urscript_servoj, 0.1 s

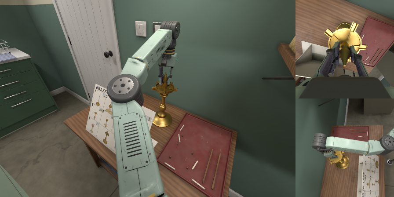R joints -52 108 77 53 83 112 165, 795 254 298, 0 0 -100, 18 -98 0, 28. Torso joints 598. Base. Camera 231 43 614, 70 40 -59, 50 -87 0
servoj([-0.9099, 1.8928, 1.3394, 0.9300, 1.4400, 1.9465, 2.8832])
rq_move(195)
set_torso([0.598])
set_base([0.000, 0.000, 0.0000])

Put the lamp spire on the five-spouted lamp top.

servoj([-0.9080, 1.8921, 1.3412, 0.9263, 1.4412, 1.9450, 2.8770])
rq_move(163)
